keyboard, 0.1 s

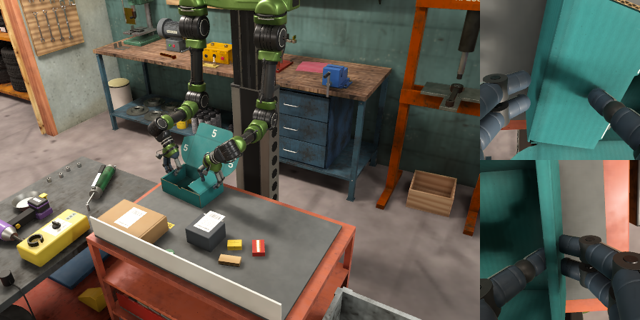R -373 1074 1682, -1 99 -12, -82 6 57, 3, tips 0 -15 143, 12 5 144, -12 5 145. L -182 1040 1542, -19 97 17, -87 -24 43, 51, tips 0 34 146, 12 -34 147, -12 -34 146. Base. Camera 1968, -2 52 86, 100 4 0

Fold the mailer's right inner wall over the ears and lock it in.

R> x3 L> a1 f1 s1 e1 j1 z3
